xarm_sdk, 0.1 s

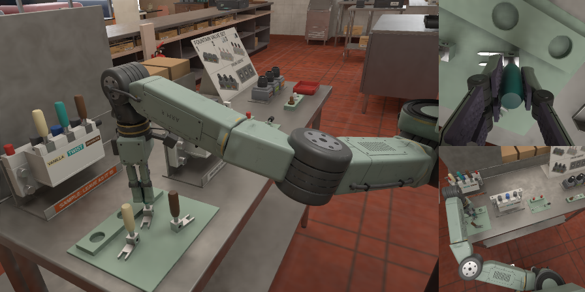R 715 368 70, 0 0 -100, 57 -82 0, 19. Base. Camera 236 731 481, 53 -71 -47, -81 -58 -3
arm.set_servo_cartesian([715.5, 368.4, 70.5, -179.9, -0.3, 34.8])
arm.set_gripper_position(135)
base.move(0.0, 0.0, 0.0)

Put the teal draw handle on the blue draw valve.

arm.set_servo_cartesian([715.5, 368.4, 79.5, -180.0, -0.3, 34.8])
arm.set_gripper_position(54)
base.move(-0.1, 0.0, 0.0)
